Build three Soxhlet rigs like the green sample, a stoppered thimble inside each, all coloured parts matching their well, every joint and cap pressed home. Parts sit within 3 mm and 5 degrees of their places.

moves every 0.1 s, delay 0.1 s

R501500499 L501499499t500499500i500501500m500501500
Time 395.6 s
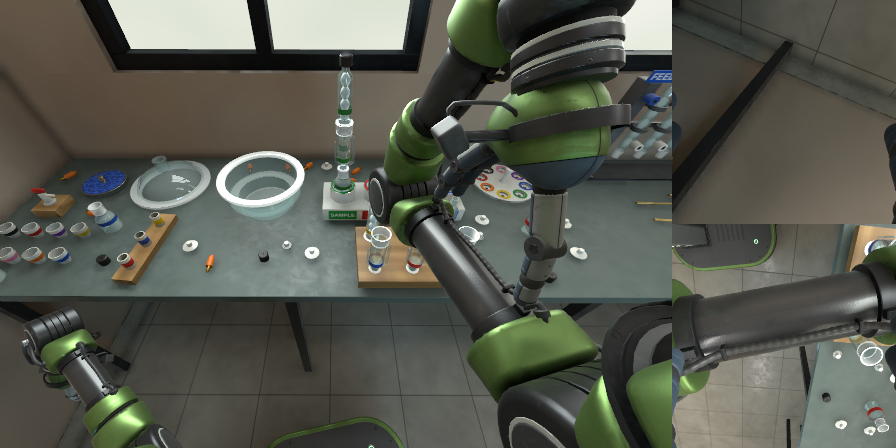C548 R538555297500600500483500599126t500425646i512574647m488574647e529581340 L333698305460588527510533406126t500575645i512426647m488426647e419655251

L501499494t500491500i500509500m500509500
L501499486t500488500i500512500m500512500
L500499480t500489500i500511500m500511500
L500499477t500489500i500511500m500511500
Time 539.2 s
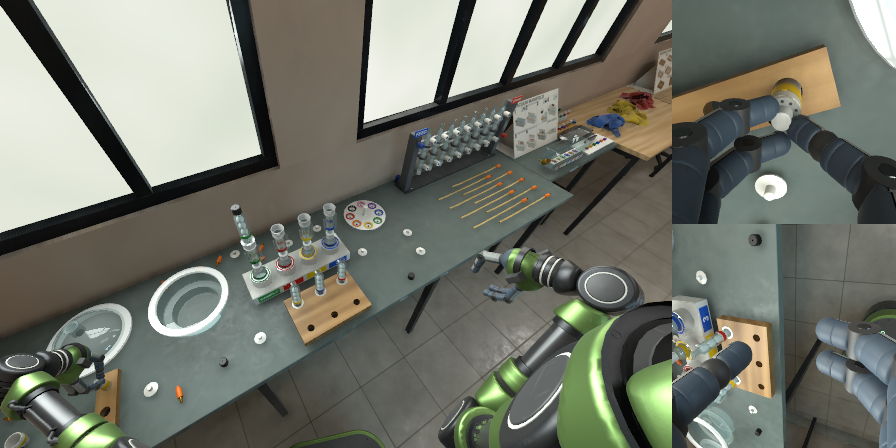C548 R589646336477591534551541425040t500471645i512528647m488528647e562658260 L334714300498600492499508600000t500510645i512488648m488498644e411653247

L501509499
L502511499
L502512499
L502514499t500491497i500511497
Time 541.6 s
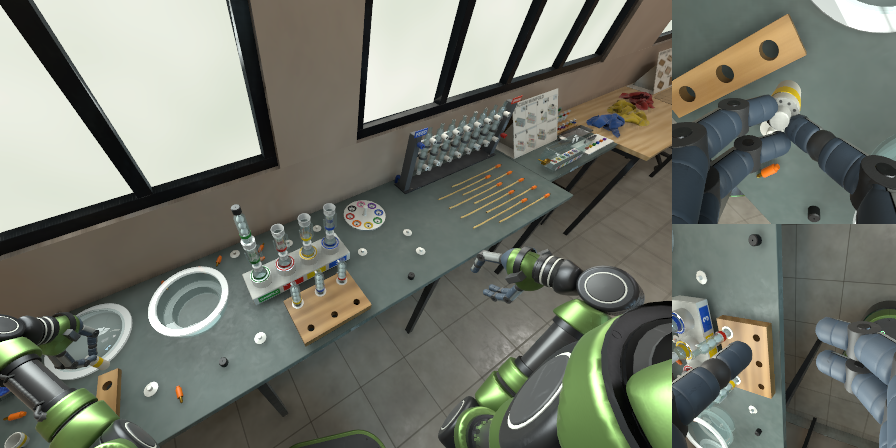C548 R589646336477591534551541425040t500471645i512528647m488528647e562658261 L340688311501599488517512598000t500509645i512487648m488498644e407650254

L546456557498521496500
L548459558499521497500
L549460559500520498500
L550462559500519499500
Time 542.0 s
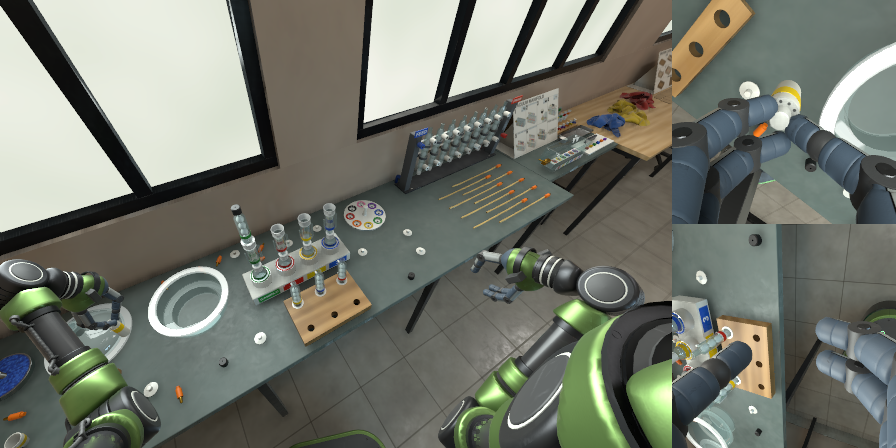C548 R589646336477591534551541425040t500471645i512528647m488528647e562658260 L354673328502599485540514591000t500509645i512487648m488498644e405645265

L550463559501518500500
L551463558502518500500
L552463557503517500500t500493497i500513495
L553463557503516501500
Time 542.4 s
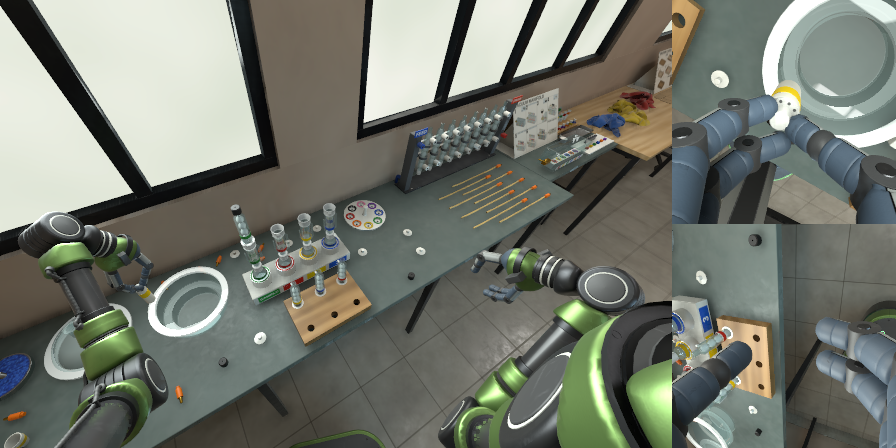C548 R589646335477591534551541425040t500471645i512528647m488528647e562658260 L370662347499599485558513581000t500509645i512487648m488498644e407640278

L554464556504515501500
L555464555504515502500
L556464554505514502500
L557464553506513502500
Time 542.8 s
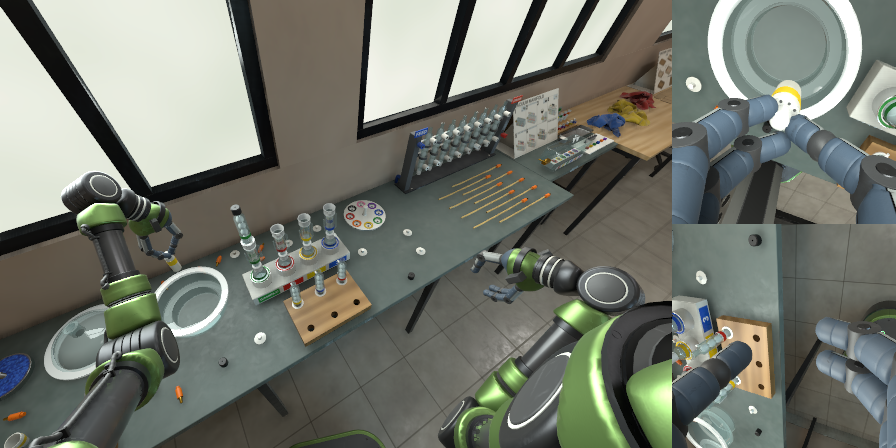C548 R589646335477591534551541425040t500471645i512528647m488528647e562658260 L387650365495599488571512570000t500509645i512487648m488498644e411632290

L558465552506512502500
L559466550507511502500
L561467548507510502500
L564468546507509502500
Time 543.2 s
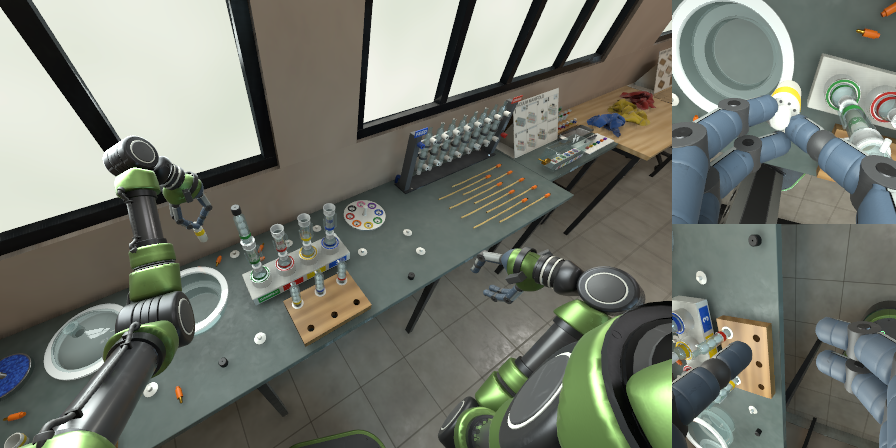C548 R589646335477591534551541425040t500471645i512528647m488528647e562658260 L405639382492600495579510560000t500509645i512487648m488498644e419623302

L567470542506508501500
L571473538505506501500
L575477531504503500500
L579482525502500499500
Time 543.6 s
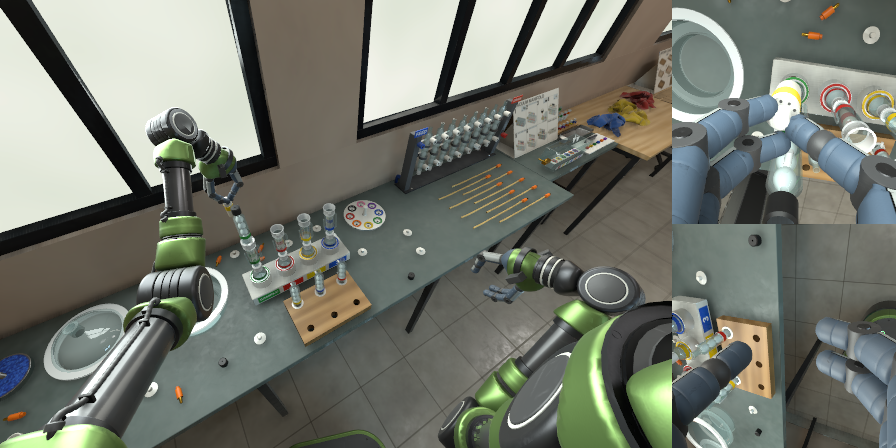C548 R589646335477591534551541425040t500471645i512528647m488528647e562658260 L426630396490599502584508553000t500509645i512487648m488498644e428614310

L581489518500497498500
L582495513499495497500
L581505508498493497500
L576515504497492498500
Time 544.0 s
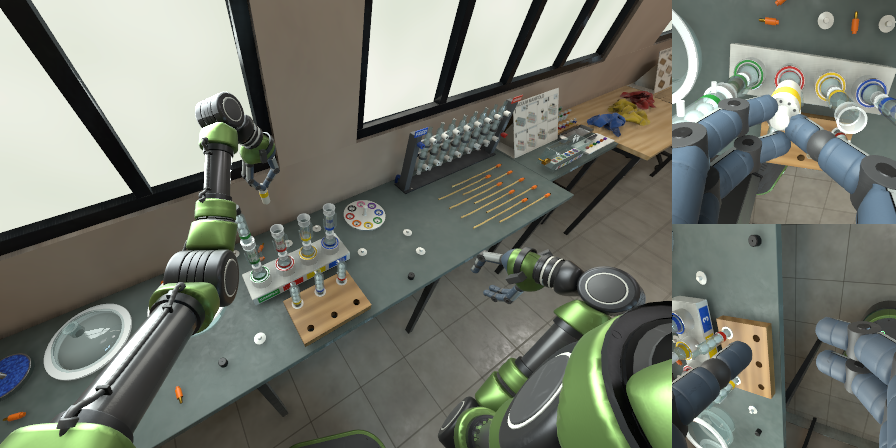C548 R589646335477591534551541425040t500471645i512528647m488528647e562658260 L451626404491600503584506554000t500509645i512487648m488498644e441608315

L562529501496491498500
L545538499497491499500
L525539499498493500500
L511533498499495500500
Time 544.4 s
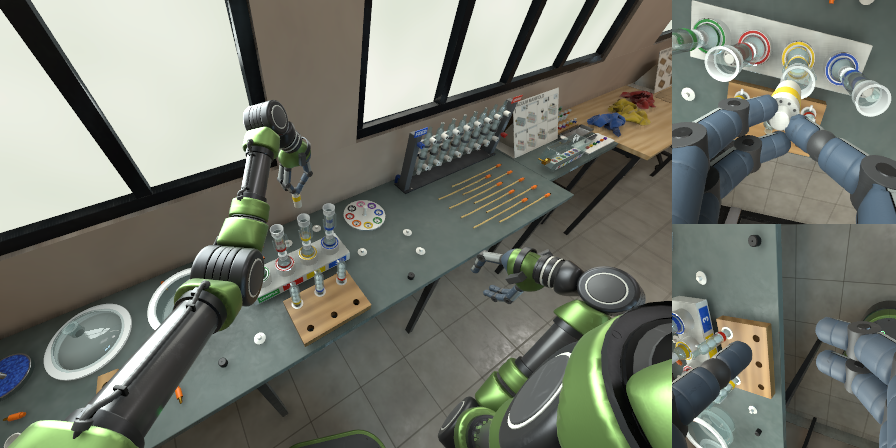C548 R589646335477591534551541425040t500471645i512528647m488528647e561658260 L472633405493600498579507562000t500509645i512487648m488498644e452607315

L503522498
hold
hold
hold
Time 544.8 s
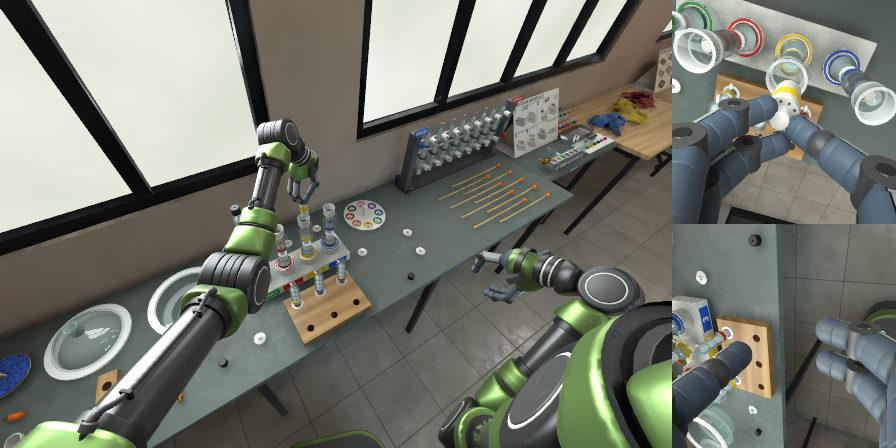C548 R589646335477591534551541425040t500471645i512528647m488528647e562658260 L476642404493600496576508565000t500509645i512487648m488498644e454609313

hold
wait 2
L497499498
hold
hold
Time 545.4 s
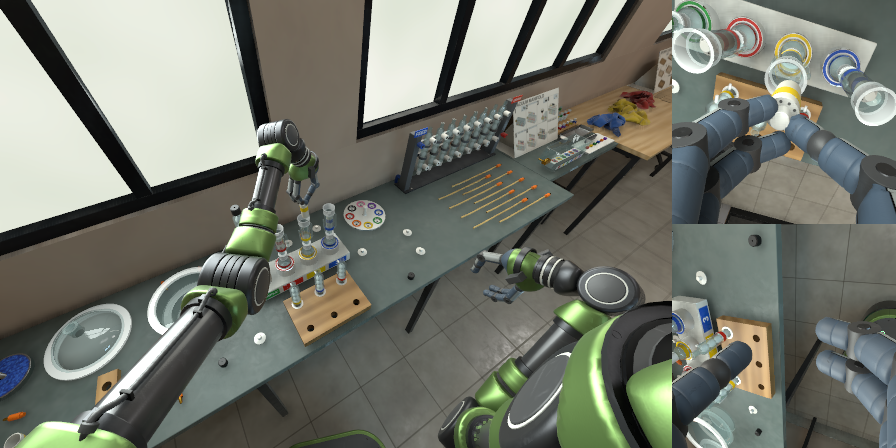C548 R589646335477591534551541425040t500471645i512528647m488528647e561658260 L476642405493600496576508565000t500509645i512487648m488498644e454610313

Lt500494497i500514494
hold
hold
hold
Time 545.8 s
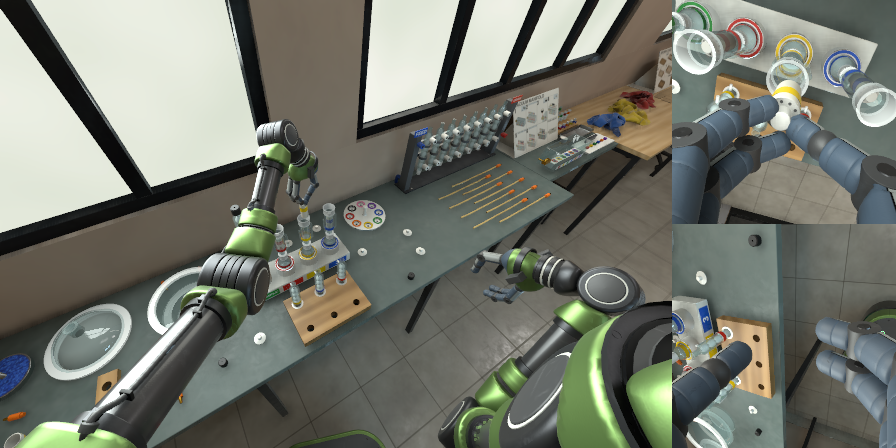C548 R589646335477591534551541425040t500471645i512528647m488528647e561658260 L475642404493600496576508565000t500510645i512488648m488498644e453610313

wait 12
L498503498501500503500
L497509499502500505500
L498518499502500505500
L498524499
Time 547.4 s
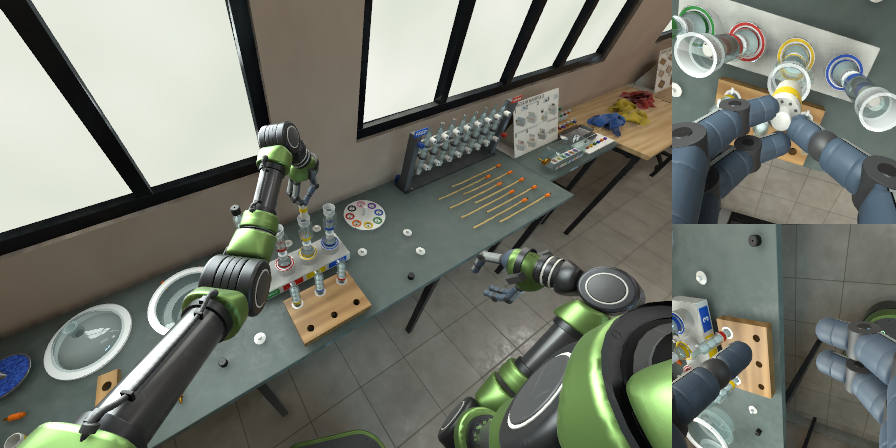C548 R589646335477591534551541425040t500471645i512528647m488528647e562658260 L475644405489599497575510565000t500510645i512488648m488498644e454610312

L499528498
L499529498
L499529498
L499526498
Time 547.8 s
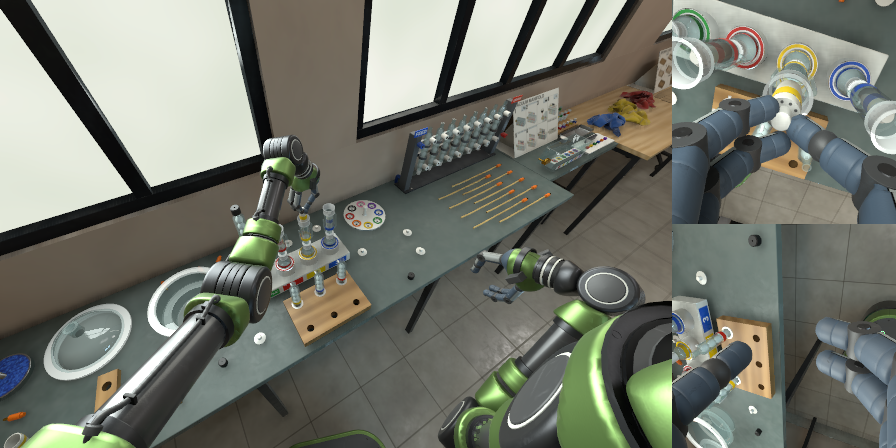C548 R589646335477591534551541425040t500471645i512528647m488528647e561658260 L475653405488599498575511565000t500510645i512488648m488498644e454613311

L499518498
hold
hold
hold
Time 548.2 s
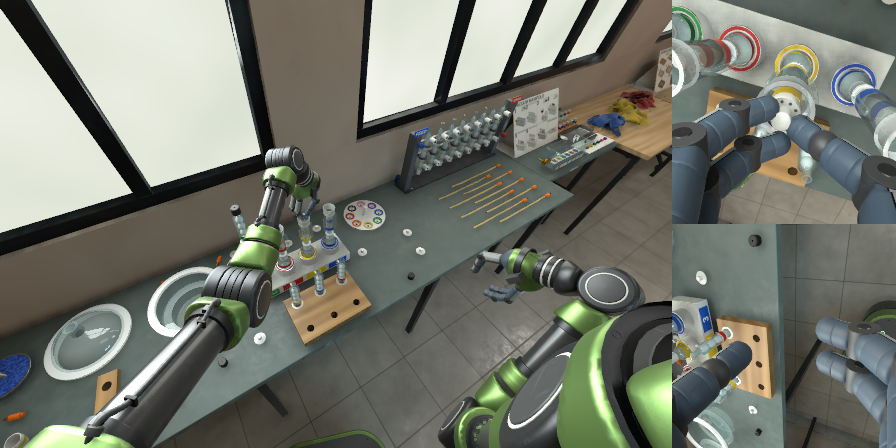C548 R589646335477591534551541425040t500471645i512528647m488528647e561658260 L475658404488599498575511565000t500510645i512488648m488498644e454615310

hold
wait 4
Lt500503499i500497499
hold
Lt500503499
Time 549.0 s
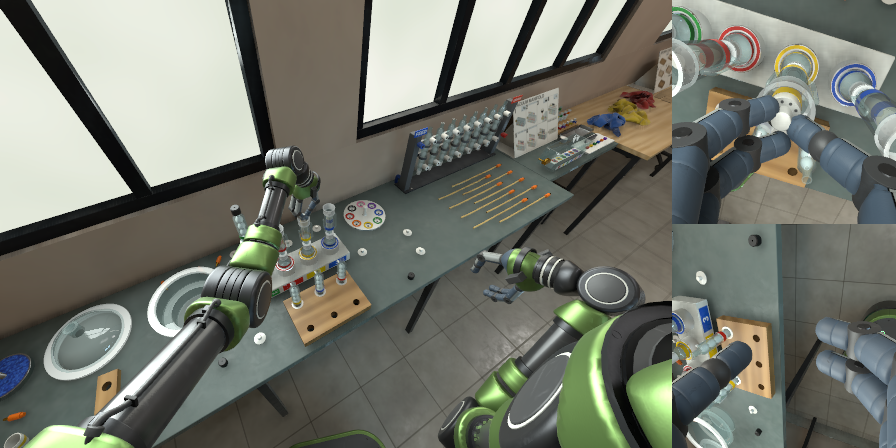C548 R589646335477591534551541425040t500471645i512528647m488528647e561658260 L475659404488599498575511565001t500511645i512488648m488498644e454615309

Lt500504499i500496500
Lt500503501
hold
hold
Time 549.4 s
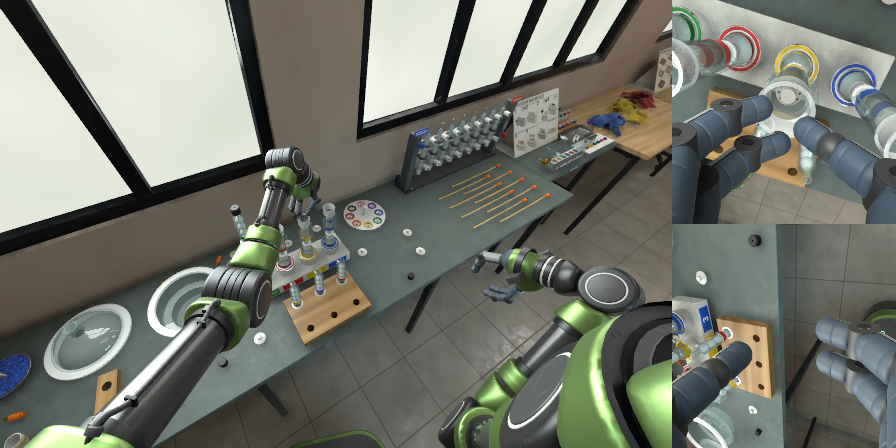C548 R589646335477591534551541425040t500471645i512528647m488528647e561658260 L475659404488599498575511565008t500515644i512484647m488498644e454615309

hold
hold
hold
hold
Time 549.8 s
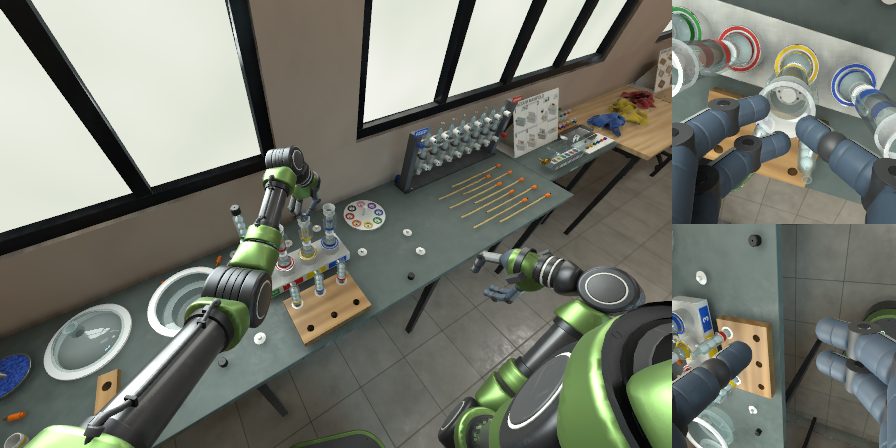C548 R589646335477591534551541425040t500471645i512528647m488528647e561658260 L475659404488599498575511565009t500516645i512483647m488498644e454615310

hold
hold
hold
hold
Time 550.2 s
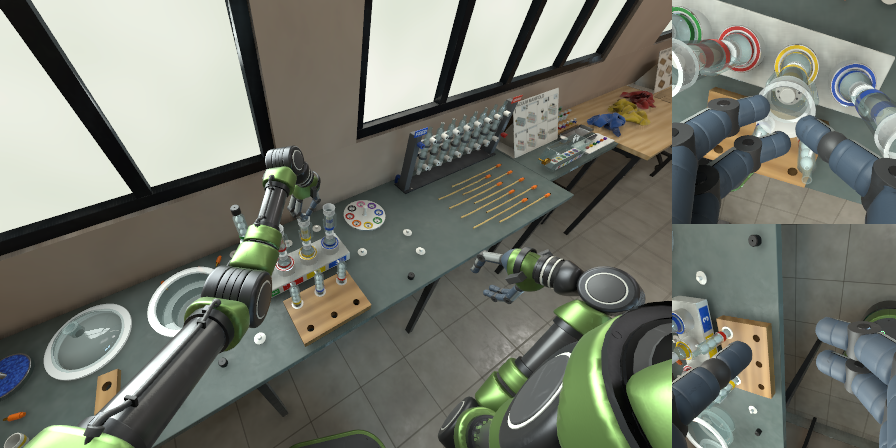C548 R589646335477591534551541425040t500471645i512528647m488528647e561658260 L475659404488599498575511565009t500516645i512483647m488498644e454615310

hold
hold
hold
R490501503498495498500i500499500m500499500 L499487498
R479504507496490497500t500501501 L498474497501500498500
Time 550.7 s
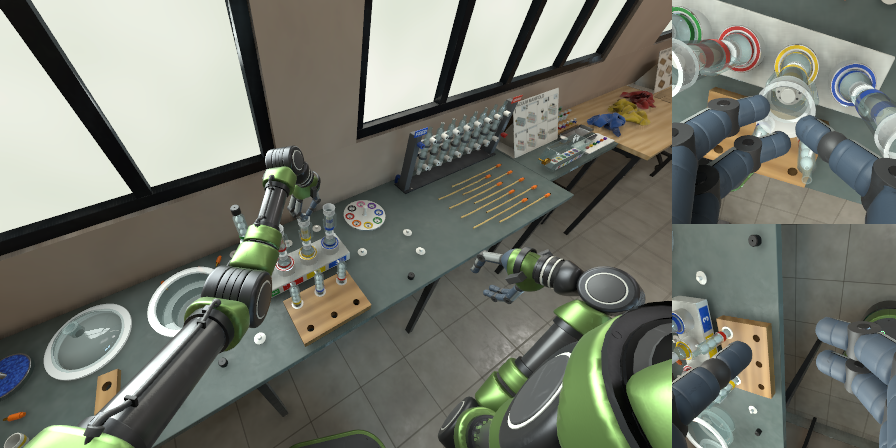C548 R589646335477591534551541425040t500471645i512528647m488528647e561658260 L475659404488599498575511565009t500516645i512483647m488498644e454615310

R461507515493483496500 L492461489502499494500
R445511521492478496500t500501500 L483457478502497491500
R433513526492474496500 L471461462502496488500
R426514527492473497500 L460468448502495486500
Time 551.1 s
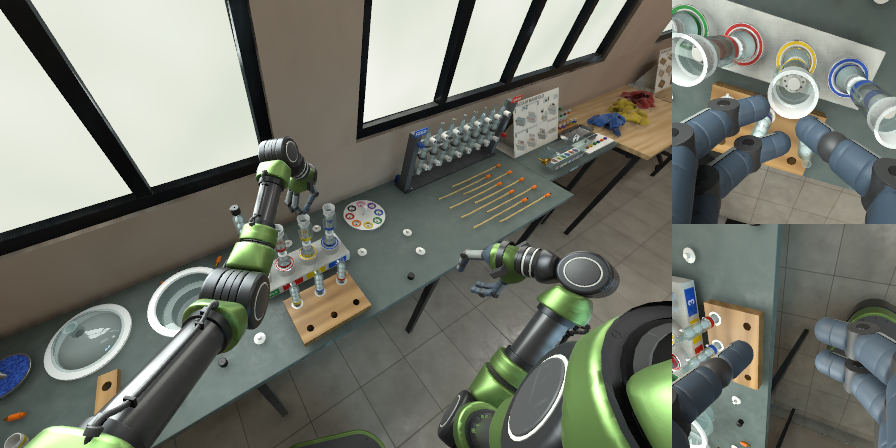C548 R579648339476594525563535431039t500471646i512528647m488527647e561658263 L473649402492600500575506566009t500516645i512483647m488498644e452617308

R423514527493474497500 L452478437502494486500
R422514527494475497500 L447486432502494487500
R422515526495477496500 L444493430503495489500
R422514526496479495500 L442497431503496490500
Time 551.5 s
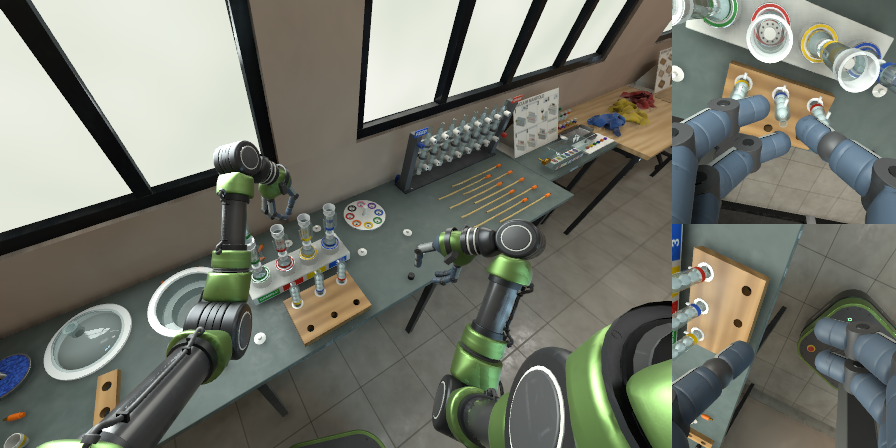C548 R556653348475596509582526449038t500472645i512528647m488527647e559657271 L460641386507600503571493570009t500516645i512483647m488498644e442632298

R421515526497481495500 L440500432503496491500
R421515525498482494500 L439502434503496492500
R420515525499484493500 L437503435504496493500
R420516524500485493500 L437504435504495494500
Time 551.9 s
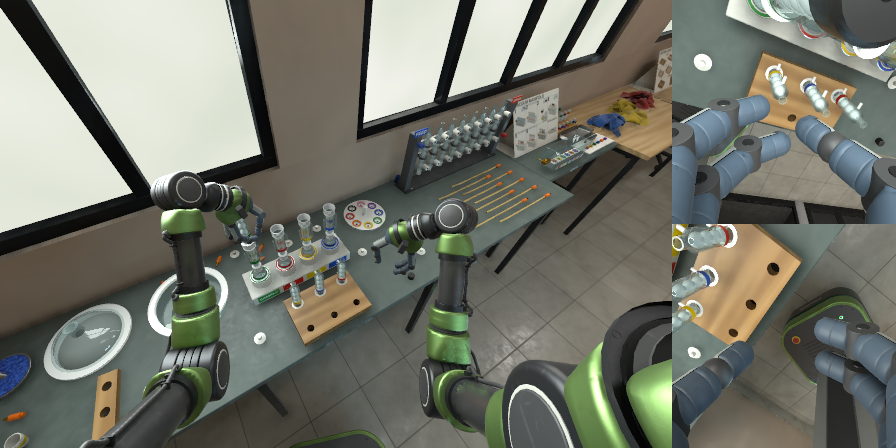C548 R532658357480598499593519468038t500472645i512528647m488527647e553655280 L442640365517598508566483573009t500516645i512483647m488498644e432644283

R421517523501487492500 L438504435504494495500
R422519522502488491500 L438505435504492496500
R424524521503489489500 L439505435504490498500
R428529520504491487500 L439505435504489499500
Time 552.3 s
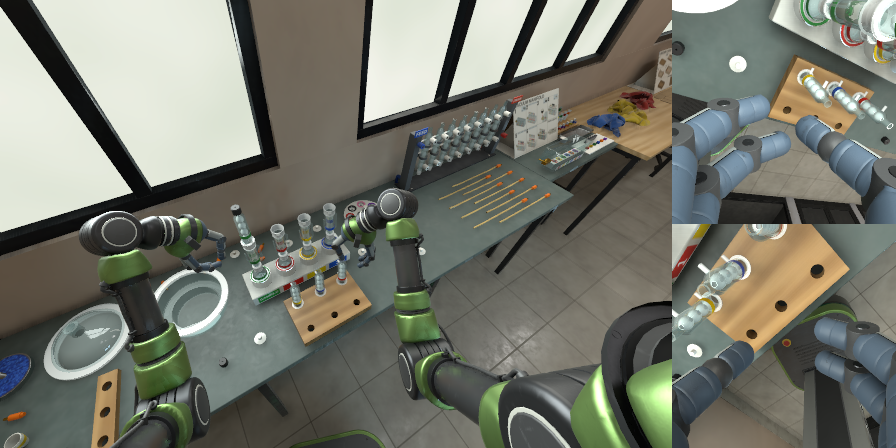C548 R508664365489599496598510483038t500472645i512528647m488527647e544651289 L423641346522596514560475576009t500516645i512483647m488498644e425651267

R441536516504493487500 L440505435504487499500
R456541511504496488500 L440505435504485500500
R475539506503498491500 L441504435505483501500
R488532503 L442504435505482502500
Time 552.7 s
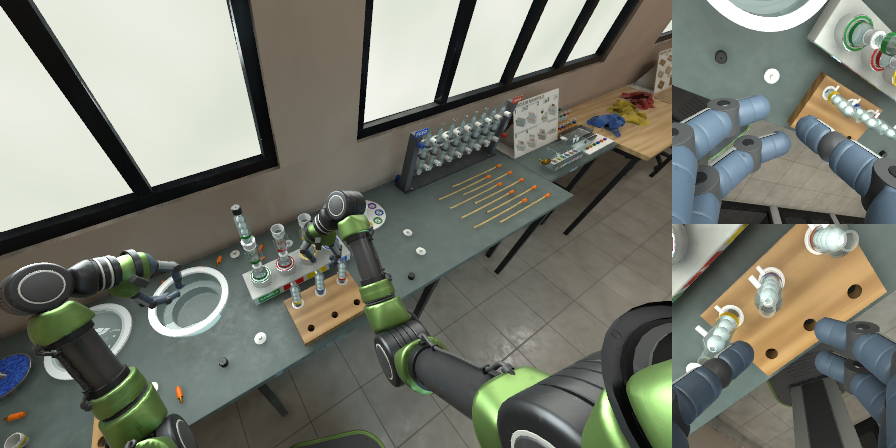C548 R488674371504600498600496492038t500472645i512528647m488527647e533647294 L403643326522595522549470582009t500516645i512483647m488498644e423655252

R497520500501500498500 L446503437506481502500
R501511500 L450503441507481502500
L460502451507484502500
L470502463507487501500
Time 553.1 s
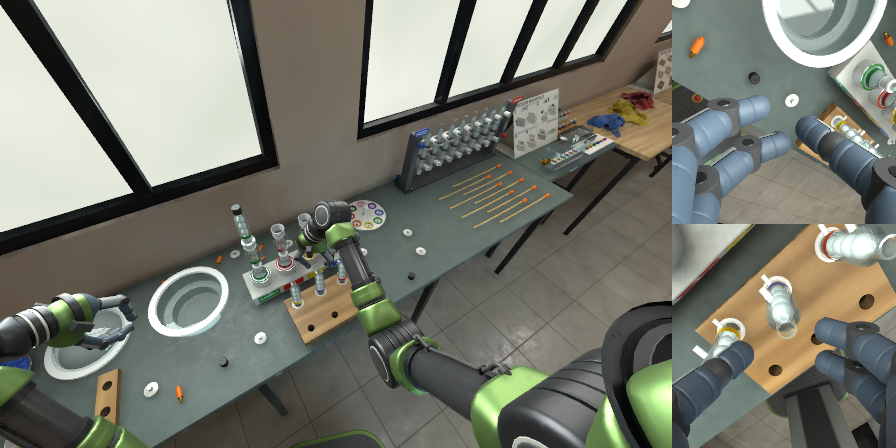C548 R485682372509600499599491492038t500472645i512528647m488527647e531647294 L385644307515594532533465588009t500516645i512483647m488498644e425658241

L482501478505492501500
hold
hold
R501499499 L500500498
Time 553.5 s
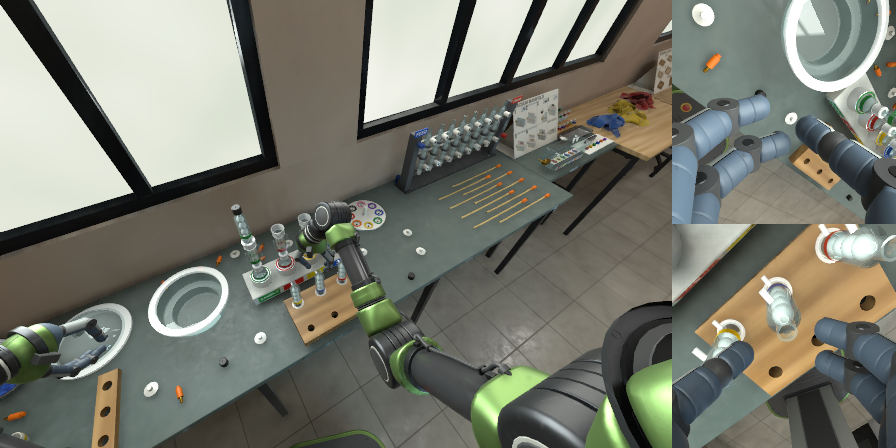C548 R485683372508600500599492492038t500472645i512528647m488527647e531647294 L377645299510591539523459588009t500516645i512483647m488498644e427658237

hold
L501499498
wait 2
L503499499
R500499499
hold
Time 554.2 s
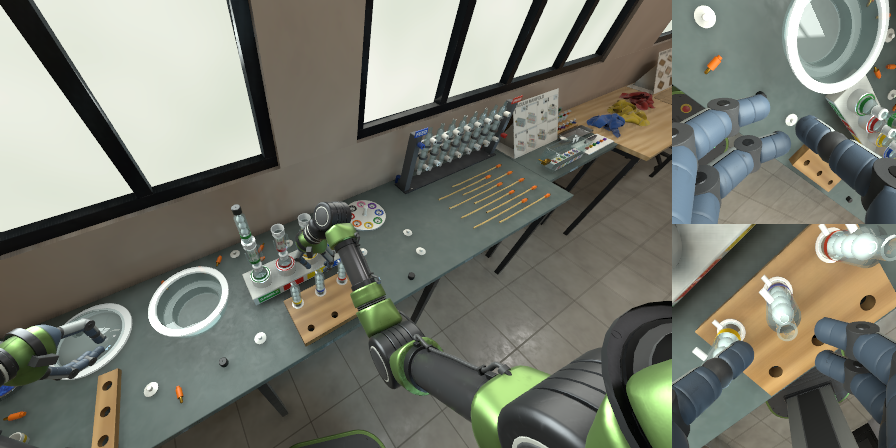C548 R485683372508600500599492492038t500472645i512528647m488527647e531647294 L377645298510591539523459588009t500516645i512483647m488498644e427658237

hold
R501499499 L502499499
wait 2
R503509500
R504519500
